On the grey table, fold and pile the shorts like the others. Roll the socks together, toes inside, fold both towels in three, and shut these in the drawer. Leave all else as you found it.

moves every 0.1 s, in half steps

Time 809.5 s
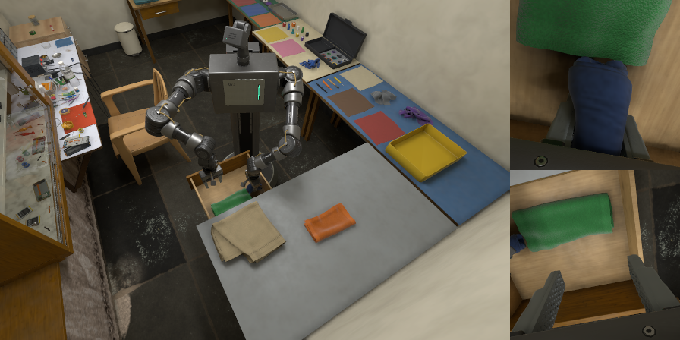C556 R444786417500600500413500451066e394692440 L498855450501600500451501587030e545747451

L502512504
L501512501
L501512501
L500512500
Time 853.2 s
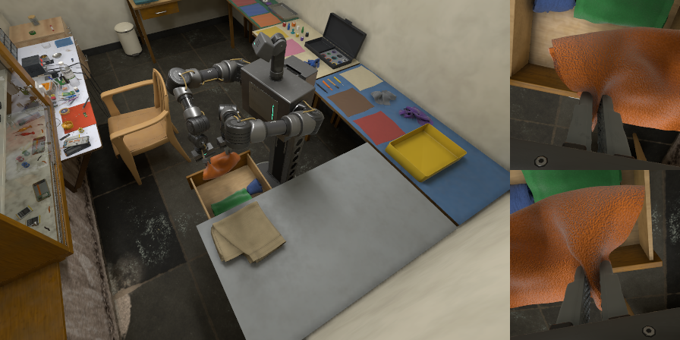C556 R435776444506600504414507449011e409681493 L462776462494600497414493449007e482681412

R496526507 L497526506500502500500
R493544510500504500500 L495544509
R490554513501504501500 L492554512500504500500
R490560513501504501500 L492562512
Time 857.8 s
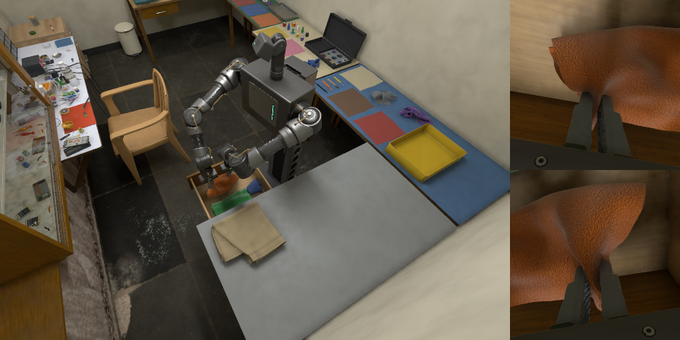C556 R430842452500599513413507451011e417731486 L457842470489599507413493451007e485741416

R499512501501500501500 L500512503501502501500
R499512501501502501500 L499512501
R499512501501502501500 L499510501501500501500
R499510504e503516500 L499510504503502500500
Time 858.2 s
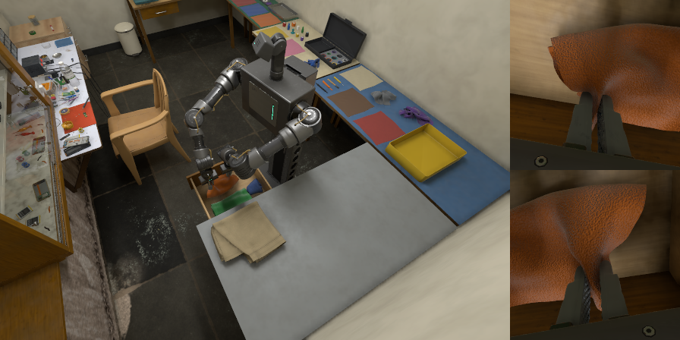C556 R429845452500599514413507451011e419733485 L456844470488599508413493451007e485743416

R499512504503500503500e507518501 L500512503503502500500
R497512503e507516501 L499512504
R499510501e507514498 L497510503501500501500
R499510504501502501500e506514500 L497510503
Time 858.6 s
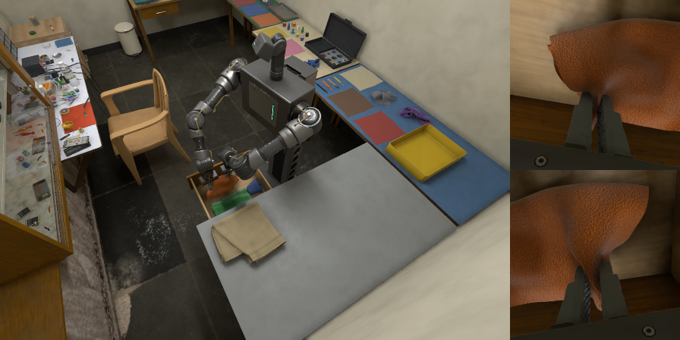C556 R429847453498599516413507451011e420736486 L456847471487599509413493451007e486744417

R499512504e506514500 L500512503501502501500
R499512504501502501500e507512498 L499512504
R499510504e506510497 L499512504501502501500
R499510504503500500500e508510497 L496510504503500500500
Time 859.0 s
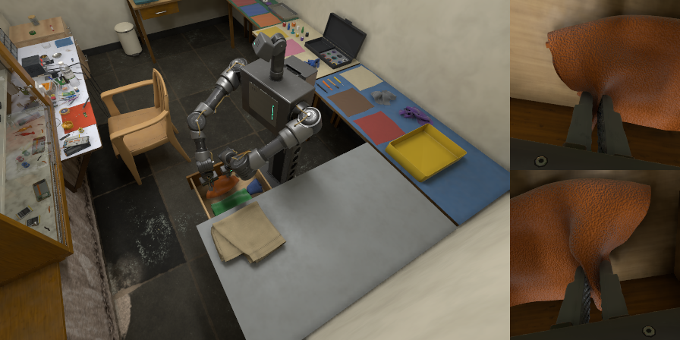C556 R428850454498599517413506451011e421738486 L456849472487599510413493451007e487746417

R499512504503500500500 L499510504503500500500e510518498
R499512504 L497510503e513520498
R497510503501502501500 L499512504501502501500
R499510504 L497512503
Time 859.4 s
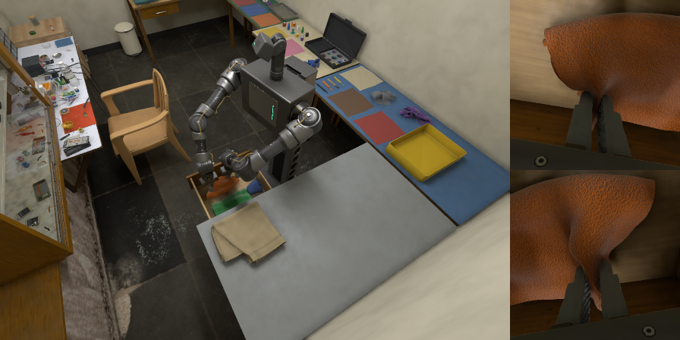C556 R428852455498598518413507451011e422740485 L455851472486598511413494451007e488750418

R499512504e504516504 L499512504
R499512504e503518506 L499510504501500501500
R500512503e504516504 L499510504
R500510503e504512504 L499512501
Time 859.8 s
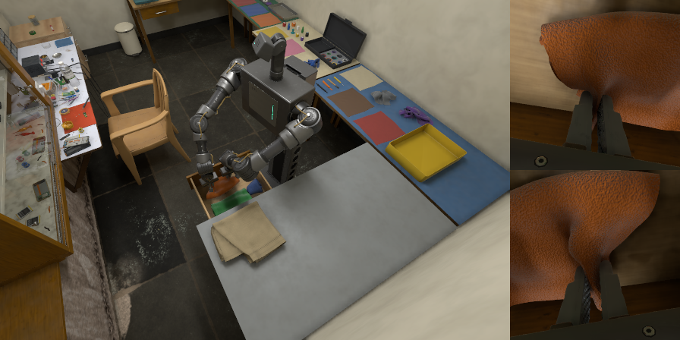C556 R428854455497598518413507451011e423743486 L455854473486598512413493451007e489751418

R500512503e504514504 L497512503
R500512506 L497512503
R499512504 L497512503
R500508503
